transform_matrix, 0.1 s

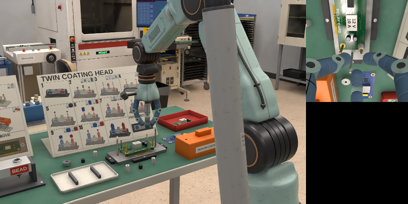R 451 -117 966, 0 -1 -100, 72 -70 0, 22, tips 0 -19 146, 16 9 147, -16 9 147. Base. Camera -362 715 1394, 66 -70 -29, -73 -69 0
matrix: 0.699 0.715 -0.001 0.451 0.715 -0.699 -0.005 -0.117 -0.004 0.003 -1.000 0.966; gripper: 0.022; thumb: 0.000 -0.019 0.146; index: 0.016 0.009 0.147; middle: -0.016 0.009 0.147
base: 0.000 0.000 0.000

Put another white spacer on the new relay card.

matrix: 0.698 0.716 -0.006 0.419 0.716 -0.698 -0.004 -0.094 -0.008 -0.002 -1.000 0.975; gripper: 0.021; middle: -0.017 0.009 0.147
